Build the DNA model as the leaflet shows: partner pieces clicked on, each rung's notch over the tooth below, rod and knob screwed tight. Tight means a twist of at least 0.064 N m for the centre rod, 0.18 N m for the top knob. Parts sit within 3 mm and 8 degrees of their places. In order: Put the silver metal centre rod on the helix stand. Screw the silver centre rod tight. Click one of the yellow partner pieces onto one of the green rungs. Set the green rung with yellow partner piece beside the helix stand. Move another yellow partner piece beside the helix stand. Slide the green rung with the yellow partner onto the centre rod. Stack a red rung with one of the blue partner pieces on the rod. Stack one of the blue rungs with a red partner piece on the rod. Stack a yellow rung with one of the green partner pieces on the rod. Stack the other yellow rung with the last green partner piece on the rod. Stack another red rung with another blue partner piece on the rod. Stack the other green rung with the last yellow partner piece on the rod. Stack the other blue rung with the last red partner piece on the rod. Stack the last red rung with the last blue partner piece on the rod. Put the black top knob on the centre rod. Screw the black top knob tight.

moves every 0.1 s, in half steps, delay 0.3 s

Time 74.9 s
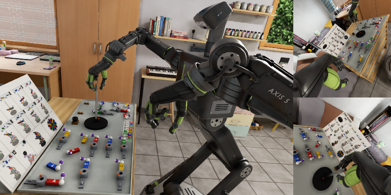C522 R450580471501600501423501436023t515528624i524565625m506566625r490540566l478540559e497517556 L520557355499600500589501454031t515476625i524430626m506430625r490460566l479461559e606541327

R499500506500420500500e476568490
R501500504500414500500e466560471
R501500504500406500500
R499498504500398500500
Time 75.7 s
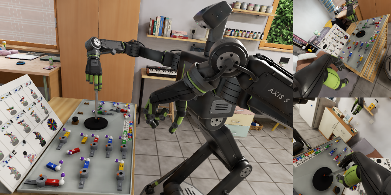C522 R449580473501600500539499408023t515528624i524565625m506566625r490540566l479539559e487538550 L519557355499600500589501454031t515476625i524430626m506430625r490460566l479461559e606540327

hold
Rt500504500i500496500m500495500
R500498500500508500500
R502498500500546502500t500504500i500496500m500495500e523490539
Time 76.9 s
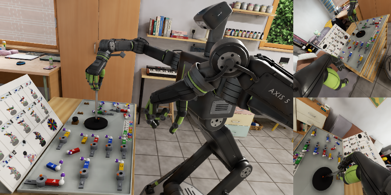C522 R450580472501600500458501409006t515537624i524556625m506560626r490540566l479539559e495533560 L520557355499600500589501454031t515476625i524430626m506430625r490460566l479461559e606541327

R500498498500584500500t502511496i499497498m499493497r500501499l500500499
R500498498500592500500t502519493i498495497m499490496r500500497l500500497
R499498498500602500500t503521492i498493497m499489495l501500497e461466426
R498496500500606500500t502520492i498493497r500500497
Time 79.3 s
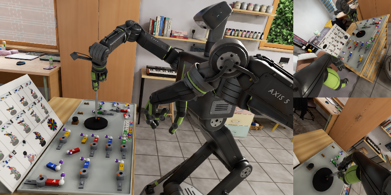C522 R448581471501600500468500595008t515535624i523554624m506563625r491541557l478542551e483510513 L519557355499600500589501454031t515476625i524430626m506430625r490460566l479461559e606540327

R506498501498392500500r500500505l500500503
R505498503498392500500l500500502e530522602
R505500505500396500500r500500502
R505498505498400500500
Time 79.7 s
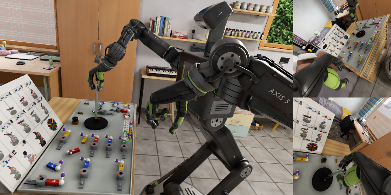C522 R449580471501600501408501540023t515528624i524565625m506566626r490540562l478540556e488507530 L520557355499600500589501454031t515476625i524430626m506430625r490460566l479461559e606541327

R503500505498410500500r500500501l501500501e529536567
R499498504498420500500
R499498504498424500500
R499498504498426500500l500499501e505542528
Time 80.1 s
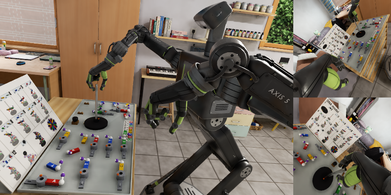C522 R450581471501600501407501463023t515528624i524565625m506566625r490540565l478540558e494514551 L520557355499600500589501454031t515476625i524430626m506430625r490460566l479461559e606540327

R499498506498428500500e494558517
R501500506500428500500e486566507
R501500506500422500500e477568492
R499498506500414500500e467562473
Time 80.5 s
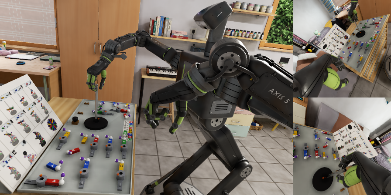C522 R450580472501600500442501418023t515528624i524565625m506566625r490540566l479539559e497521559 L520557355499600500589501454031t515476625i524430626m506430625r490460566l479461559e606540327

R499498504500406500500
R499500504500398500500
R500498502500412502500
R500498500500454502500
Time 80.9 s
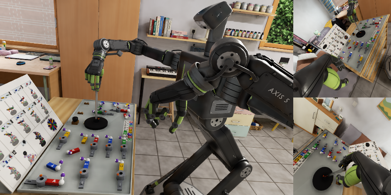C522 R449580473501600500500500400023t515528624i524565625m506566625r490540566l479539559e492535557 L519557355499600500589501454031t515476625i524430626m506430625r490460566l479461559e606540327

R502496500500488500500
hold
hold
Rt500505500i500495500m500495500
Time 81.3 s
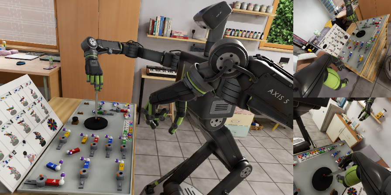C522 R449580473501600500548499412023t515528624i524565625m506566625r490540566l479539559e485539546 L519557355499600500589501454031t515476625i524430626m506430625r490460566l479461559e606540327

R500500502502508500500
R502500500502546500500i500494500m500494500e522488536
R504498501500586502500t500504500i500494500m500494500
R506496501498598501500t500504500i500494500m500494500e546478565
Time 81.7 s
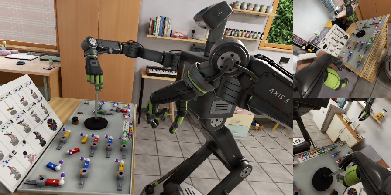C522 R449580473501600500547499412018t515530624i524563626m506563626r490540566l479539559e485539546 L520557355499600500589501454031t515476625i524430626m506430625r490460566l479461559e606540327

R506496501498594501500t500504500i500494499m500499499
R504498501498588500500t500504500i500494500m500500499
R502500499498582500500t500504500i500495500
R500498498500580500500t500504500e509476506
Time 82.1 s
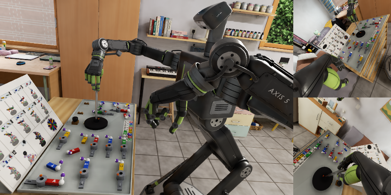C522 R449580472501600501489501401007t515535624i524556626m506559627r490540566l479539559e492535556 L520557355499600500589501454031t515476625i524430626m506430625r490460566l479461559e606541327

R502498499500580502500t500504498i499496498m500496498
R502498499500580502500t502512495i498494497m500492496r500501498l500501498e491468479
R500498498500582500500t503519492i497492496m500489495r500500497l501500497
R499496498500592500500t503520492i498493497m499488495r500500497l501501497
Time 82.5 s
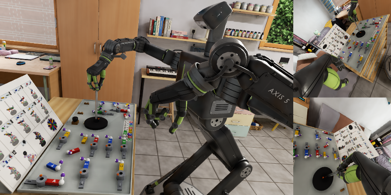C522 R450580472501600500433501426003t515538625i524551626m506560626r490540566l479539559e496531560 L519557355499600500589501454031t515476625i524430626m506430625r490460566l479461559e606540327

R499496498500602500500r500500497l501501498e461466426
R496496499500608500500r500500497l501500498
R496496499500610500500r500500497l500500498e461470400
R496498501500610500500i499496498r500500497l500500498
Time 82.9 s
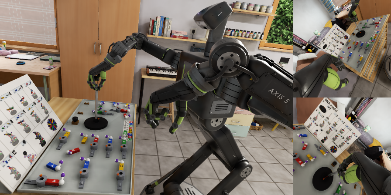C522 R450581471501600500401501483000t515540623i523548624m506559625r490540563l479540556e492525553 L520557355499600500589501454031t515476625i524430626m506430625r490460566l479461559e606541327

R496498501502610499500e476474397
R497498503500610498500r500501497l500501498e491458397
R497498505500612500500e499462405
R497498505500612500500i498494498m500490495l500501498e503474414
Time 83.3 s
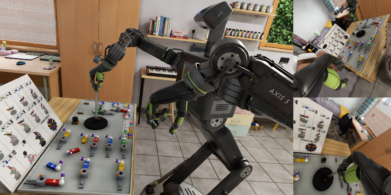C522 R449581471501600499421501561000t515539624i523546624m505558625r490540560l479540554e483519533 L520557355499600500589501454031t515476625i524430626m506430625r490460566l479461559e606541327

R499496506500606498500e498496432
R499496504499570498500m500489495r500501499l500501499
hold
R503498505498504500500
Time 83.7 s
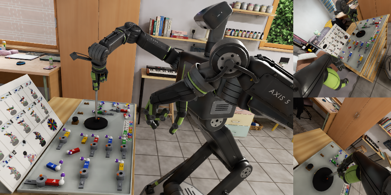C522 R448581471500600500492500600000t514539624i523547624m505558625r490541557l478541552e482512513 L520557354499600500589501454031t515476625i524430626m506430625r490460566l479461559e606540327

Rt504520492i497493497r499501499
R501498502
Rt503516494i498495497m500491496
R501496502500496498500t501506498i500498499m500496499r501500500
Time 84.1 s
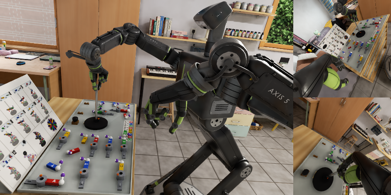C522 R448581471500600500513500599000t514539624i523546624m505558625r490542556l478542551e482513508 L520557355499600500589501454031t515476625i524430626m506430625r490460566l479461559e606540327

R501496502500488500500t500499500i501501500m500501500
R501498502498454500500t500497500i501504501m500503500
R504498501498414500500t500495500i501506501m500505500e513474538
R506498501500396500500t501489500i501518501m500510499r499499502l500500502
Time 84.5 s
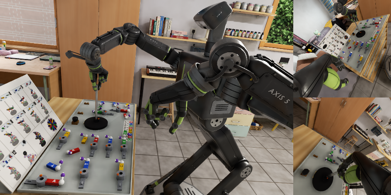C522 R448581471501600501510499599000t514539624i522546624m505559626r490542556l478542551e482513508 L520557355499600500589501454031t515476625i524430626m506430625r490460566l479461559e606540327

R506498501500392500500m501507499r499498506l501498505
R506498501500392500500t501495500m501501499r500499505l501497505e520486579
R506498501500392500500m501498500l500498505
R506498501498392500500r500500502l500500503
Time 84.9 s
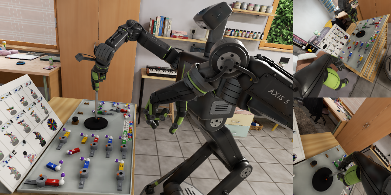C522 R448581471501600500449500586017t514530624i524558625m505567625r490542557l478542552e484509516 L520557355499600500589501454031t515476625i524430626m506430625r490460566l479461559e606541327

R505500503498394500500i500501500l500500502e530524602
R505500505500396500500r500500502l500500502
R505498505500400500500r500500502
R503498505498410500500r500500502l501500501e529534567
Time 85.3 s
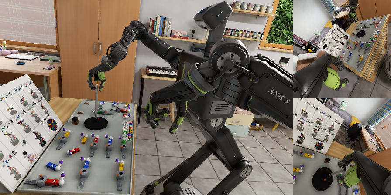C522 R449581471501600500402501520023t515528624i524565625m506566625r490541562l478540558e489509536 L520557355499600500589501454031t515476625i524430626m506430625r490460566l479461559e606541327

R501498504498420500500r500500502
R499498504498424500500
R499498504498426500500
R499498504498428500500e496546516
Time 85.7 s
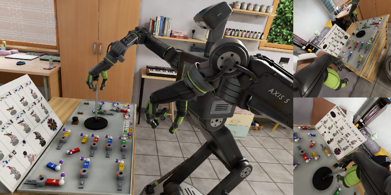C522 R450581472501600501414501449023t515528624i524566625m506566625r490541565l479539559e496516554 L520557355499600500589501454031t515476625i524430626m506430625r490460566l479461559e606541327

R499498506498428500500e486562507
R499500506500422500500e475570492
R499500506500414500500e469564476
R501500504500406500500
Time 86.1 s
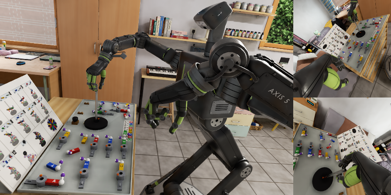C522 R450580472501600500448501415023t515528624i524566625m506566625r490541566l479539560e497524559 L520557355499600500589501454031t515476625i524430626m506430625r490460566l479461559e606541327

R499498504500398500500
R500496502500414502500
R502498500500454500500
hold
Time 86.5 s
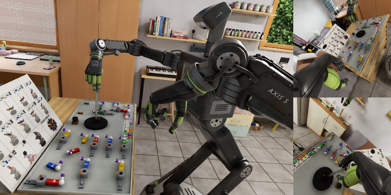C522 R449581473501600500519500402023t515528624i524566625m506566625r490541566l479539560e490536554 L519557355499600500589501454031t515476625i524430626m506430625r490460566l479461559e606541327

hold
hold
Rt500504500i500496500m500496500
R500500500500508502500
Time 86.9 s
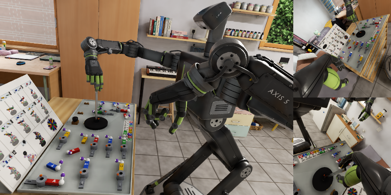C522 R449580473501600500548499412023t515528624i524566625m506566625r490541566l479539560e485538546 L519557355499600500589501454031t515476625i524430626m506430625r490460566l479461559e606541327

R502500500500546502500i500496500m500496500
R504498501500586500500t500503500i500496500m500496500
R506496501500598500500t500503500i500496500m500496500e544478562
R504496501500594502500t500503500i500496500m500496500
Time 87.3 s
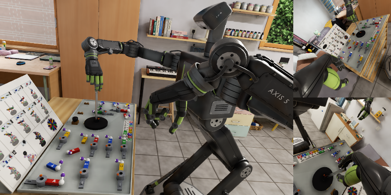C522 R449581472500600500542500409016t515531624i524562625m506563625r490541566l479539560e485538547 L519557355499600500589501454031t515476625i524430626m506430625r490460566l479461559e606541327

R502496499498586501500t500503500i500496500m500501500
R502498499498582500500t500503500i500496500m500500499
R502500499500580500500t500503500i500496500e507476504
R500498498500580502500t500503500i500495500
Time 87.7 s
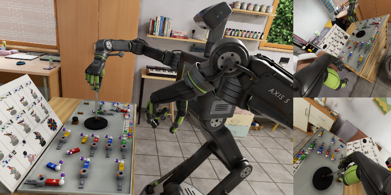C522 R449580472501600501473501404010t515534624i524558625m506561626r490541566l479539560e493535558 L520557355499600500589501454031t515476625i524430626m506430625r490460566l479461559e606541327

R500496498500582502500t500503500e489464477
R500498498498586500500t500499500i499499500
R500498498500596500500t501507497i498497498m500496498r500500499l500500499
R499498498500604500500t501515494i498494497m499493497r500500497l500500497e459468424
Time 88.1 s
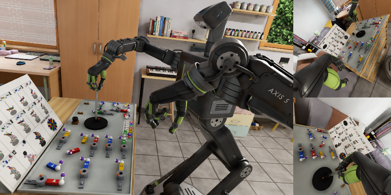C522 R450581472501600500422501437005t515537624i524553626m506561625r490541566l479539560e495530560 L519557355499600500589501454031t515476625i524430626m506430625r490460566l479461559e606540327

R496498499500608500500t502519492i498491496m499490496
R496496501500608500500i498493497r500500497l501500497
R495498503500610500500i499496498r500500497l501500498e467484401
R497498503500610500500i499496498l501500498e480466398
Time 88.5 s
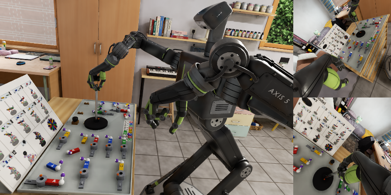C522 R449581471501600500400501506000t515540623i523550624m506560624r490541564l479540558e489523548 L520557355499600500589501454031t515476625i524430626m506430625r490460566l479461559e606541327

R499498504500610498500r500500497l500500498e495446396
R497498505500610498500m500491496l500500498e501456403
R496496507500612500500r499501497l500500498e500480418
R498496508500604500500l500501498e499498436
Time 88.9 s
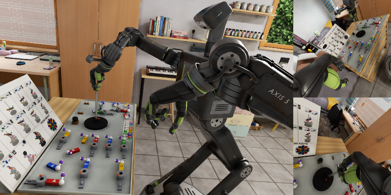C522 R448581471501600500437501577000t515540623i523548623m506560625r491540560l479540555e482518527 L519557355499600500589501454031t515476625i524430626m506430625r490460566l479461559e606541327

R501496506498564500500t501517493e499502463
R503496505498522500500r500501499l500501499
hold
hold
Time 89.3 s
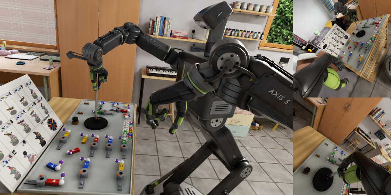C522 R447581471500600501509499600000t515540623i523548623m506560625r490541557l479540552e482512509 L519557354499600500589501454031t515476625i524430626m506430625r490460566l479461559e606540327

R501498502499496498500t501513495m500493497r500501499l500501499
R501496502498488500500t500504499i500499500m500497499r500500499l500500499
R503492503497466503500t500499500i500502500m500501500r500499500l500499500
R505488505498444510500t500497500i500504500m500503500r500499501l500499501
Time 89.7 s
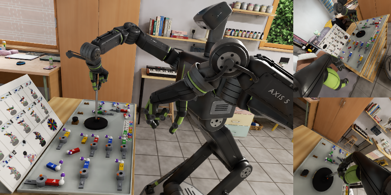C522 R448581471500600501513499599000t515540623i523548623m506560625r490542557l478541552e482512508 L520557355499600500589501454031t515476625i524430626m506430625r490460566l479461559e606541327

R507488506497430512500t499496500i501506501m500505500r500500501
R507494504495424511500t499485500i502521502m500514500r500499504l500500503e518474554
R505498503493424511500t499483500i502523501m500510501l501499503e519480566
R505500503492424508500t500487500i500518500m500505500r500499506
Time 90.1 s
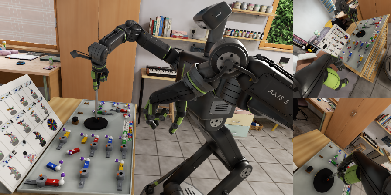C522 R448579472495600500482499598005t516536624i523550623m506562625r490541557l478540552e484509512 L519557355499600500589501454031t515476625i524430626m506430625r490460566l479461559e606541327

R503500503490424508500t500496500i499506500l501498503
R503500505490424508500t500501500i499500501r500500504e524512593
R502500507488424507500l501499502
R503500505488424505500r500500502l500500502e529552606
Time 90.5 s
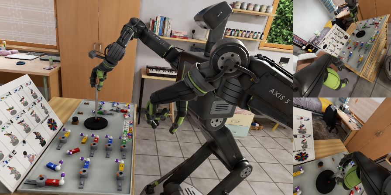C522 R448579472490599490431500572038t515520624i524573624m506572625r490540562l479539555e487506526 L520557355499600500589501454031t515476625i524430626m506430625r490460566l479461559e606540327

R501498506487424503500
R498500508485426501500
R499500506486428499500l500501501
R499500506488430499500
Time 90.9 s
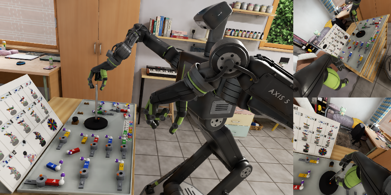C522 R449580472496597477402501522035t515521624i523572625m506572625r490540565l479538558e493512548 L520557355499600500589501454031t515476625i524430626m506430625r490460566l479461559e606541327

R495498505488436497500
R493498502489440495500
R494498501489440495500e489550503
R493500502491438494500e477562492
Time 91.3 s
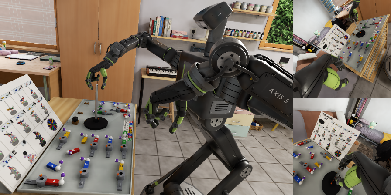C522 R449580472511595470405501468035t515521624i523572625m506572625r490540566l479539559e500523563 L520557355499600500589501454031t515476625i524430626m506430625r490460566l479461559e606541327

R495502505492436492500
R496498499492430492500
R497498495492426492500
R498500493494424490500
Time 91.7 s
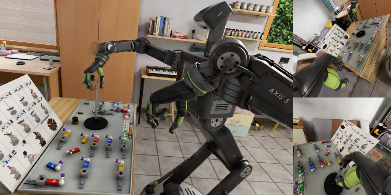C522 R448580473530591473430502429035t515521624i523572625m506572625r490540566l479539559e498533564 L520557355499600500589501454031t515476625i524430626m506430625r490460566l479461559e606541327

R498500493497422489500
R498498493499422487500
R499498494501428488500
R503498497500454492500e471498408
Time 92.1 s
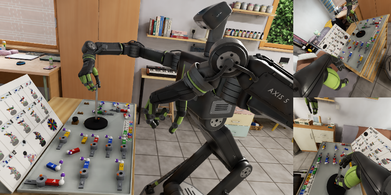C522 R447579472548587490479500402035t515521624i523572625m506572625r490540566l479539559e488538551 L519557355499600500589501454031t515476625i524430626m506430625r490460566l479461559e606541327

R504498501500482498500
hold
R503498505502500500500
Rt500504500i500495500m501496500
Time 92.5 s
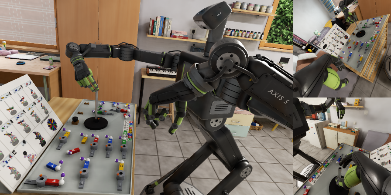C522 R447579471554583511521499402035t515521624i523572625m506572625r490540566l479539559e478541527 L519557354499600500589501454031t515476625i524430626m506430625r490460566l479461559e606541327

hold
Rt500504500i500495500m500496500
R501498502t500503500i500495500m500496500
Rt500503500i500495500m500496500
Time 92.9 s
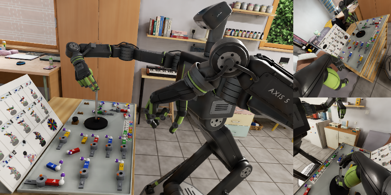C522 R447579472554583511522499402031t515523624i523569625m506570625r490540566l479539559e478540526 L520557355499600500589501454031t515476625i524430626m506430625r490460566l479461559e606541327

Rt500503500i500495500m500496500
Rt500503500i500495500m500496500
Rt500503500i500495500m500496500
Rt500504500i500494500m500496500
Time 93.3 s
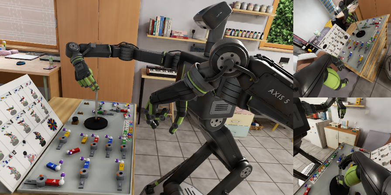C522 R447579472554583512522500402022t515527624i523563626m507565625r490540566l479539559e478540526 L520557355499600500589501454031t515476625i524430626m506430625r490460566l479461559e606541327

Rt500498500i500494499m500496500
Ri500499499m500496500
Rm500495500
Rm500495500
